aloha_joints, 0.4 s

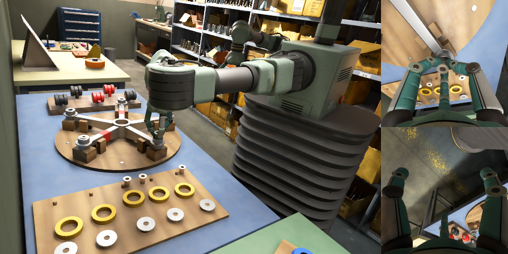R joints 90 36 -78 117 -129 126 126, 428 -144 199, 0 0 -100, 0 100 0, 142, tips 0 -82 147, 71 41 147, -71 41 147. L joints 80 80 -86 127 -128 104 -80, 348 392 106, 0 0 -100, -7 -100 0, 10, tips 0 10 145, 12 -7 146, -12 -7 146. Torso joints 352. Base. Camera -241 957 523, 57 -71 -42, -74 -66 12
[1.401, 1.405, -1.499, 2.211, -2.226, 1.817, -1.399, 0.07, 0.000, 0.010, 0.145, 0.012, -0.007, 0.146, -0.012, -0.007, 0.146, 1.569, 0.634, -1.356, 2.038, -2.252, 2.198, 2.207, 1.00, 0.000, -0.082, 0.147, 0.071, 0.041, 0.147, -0.071, 0.041, 0.147, 0.352, 0.000, 0.000, 0.000]

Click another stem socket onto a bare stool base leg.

[1.400, 1.403, -1.496, 2.208, -2.225, 1.821, -1.402, 0.00, 0.000, 0.000, 0.140, -0.005, 0.000, 0.137, 0.004, -0.001, 0.137, 1.569, 0.634, -1.356, 2.037, -2.252, 2.198, 2.206, 1.00, 0.000, -0.082, 0.147, 0.071, 0.041, 0.147, -0.071, 0.041, 0.147, 0.352, 0.000, 0.000, 0.000]
